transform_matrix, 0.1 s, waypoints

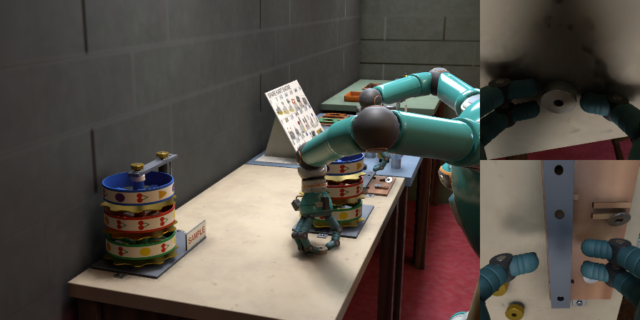R 428 -288 50, 0 0 -100, -100 -4 0, 37, tips 0 -28 130, 12 27 131, -12 26 131. L 427 331 2, -18 22 -96, -57 -82 -8, 36, tips 0 27 129, 12 -26 130, -12 -26 131. Base. Camera 82 1750 597, 35 -90 -24, -93 -36 -1
right matrix: 0.042 -0.999 0.000 0.428 -0.999 -0.042 0.003 -0.288 -0.003 0.000 -1.000 0.050; gripper: 0.037; thumb: 0.000 -0.028 0.130; index: 0.012 0.027 0.131; middle: -0.012 0.026 0.131
left matrix: 0.799 -0.574 -0.181 0.427 -0.535 -0.815 0.221 0.331 -0.274 -0.080 -0.958 0.002; gripper: 0.036; thumb: 0.000 0.027 0.129; index: 0.012 -0.026 0.130; middle: -0.012 -0.026 0.131
base: 0.000 0.000 0.000

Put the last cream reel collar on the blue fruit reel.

right matrix: 0.042 -0.999 -0.001 0.428 -0.999 -0.042 0.002 -0.288 -0.002 0.000 -1.000 0.050; thumb: 0.000 -0.027 0.130; middle: -0.012 0.026 0.130
left matrix: 0.799 -0.573 -0.181 0.427 -0.534 -0.815 0.225 0.332 -0.277 -0.083 -0.957 0.001; gripper: 0.028; thumb: 0.000 0.025 0.130; index: 0.012 -0.021 0.130; middle: -0.012 -0.020 0.131
